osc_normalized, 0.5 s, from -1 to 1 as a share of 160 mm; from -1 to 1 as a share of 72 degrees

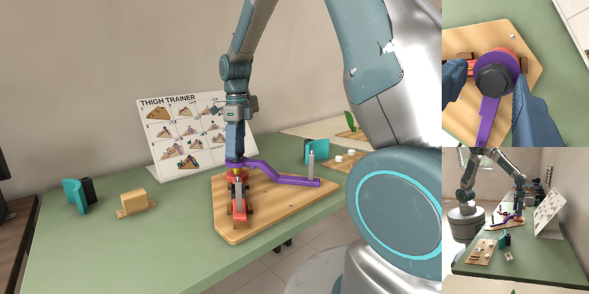R 542 33 94, 0 0 -100, 79 -61 0, 63. Base. Camera -110 261 321, 93 -24 -29, -27 -96 -7

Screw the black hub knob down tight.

[0.030, 0.167, -0.004, 0.000, -0.004, 0.733, -0.41, 0.000, 0.000, 0.000]
